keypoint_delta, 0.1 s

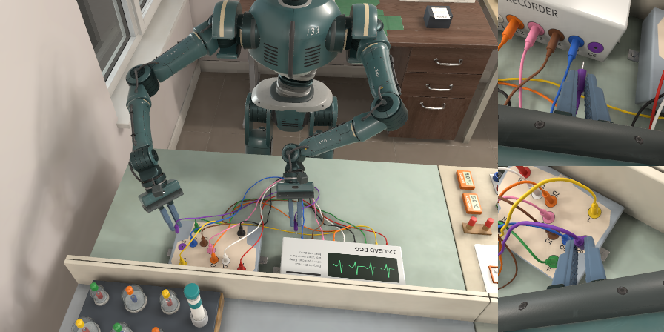R -252 1018 706, 33 81 -48, -81 -2 -59, 11. L 98 1089 754, -1 64 -77, -100 1 2, 11. Base. Camera 1145, -3 74 67, 100 4 0

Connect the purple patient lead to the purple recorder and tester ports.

R501535496500491483517492497 L495508481495500502473501499
